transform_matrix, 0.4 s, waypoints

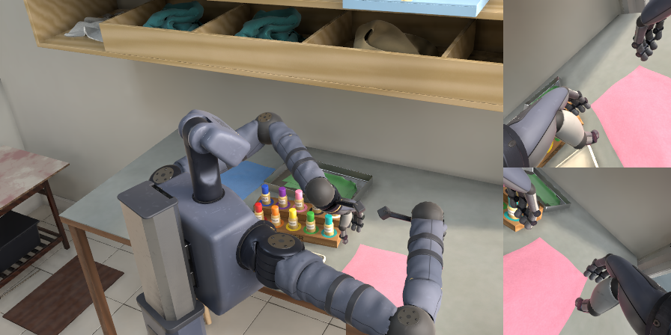R 454 -335 127, 0 5 -100, 90 44 2, 46, tips 15 16 124, 21 77 125, 4 78 125, -12 78 122, -28 79 109. L 392 -155 126, 2 -5 -100, -98 -18 -1, 46, tips 15 -16 124, 21 -77 125, 4 -78 125, -13 -77 122, -28 -80 109. Base. Camera -564 -994 1128, 52 68 -52, 76 -65 -10
right matrix: -0.444 0.896 -0.004 0.454 0.895 0.443 0.046 -0.335 0.043 0.017 -0.999 0.127; gripper: 0.046; thumb: 0.015 0.016 0.124; index: 0.021 0.077 0.125; middle: 0.004 0.078 0.125; ring: -0.012 0.078 0.122; little: -0.028 0.079 0.109
left matrix: 0.181 -0.983 0.023 0.392 -0.982 -0.182 -0.049 -0.155 0.052 -0.014 -0.999 0.126; gripper: 0.046; thumb: 0.015 -0.016 0.124; index: 0.021 -0.077 0.125; middle: 0.004 -0.078 0.125; ring: -0.013 -0.077 0.122; little: -0.028 -0.080 0.109
base: 0.000 0.000 0.000

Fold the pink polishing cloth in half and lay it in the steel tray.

right matrix: -0.444 0.896 -0.015 0.441 0.895 0.444 0.041 -0.350 0.043 0.005 -0.999 0.054; little: -0.027 0.080 0.109
left matrix: 0.180 -0.984 0.020 0.379 -0.982 -0.180 -0.052 -0.169 0.055 -0.011 -0.998 0.054; ring: -0.013 -0.078 0.122; little: -0.028 -0.079 0.109
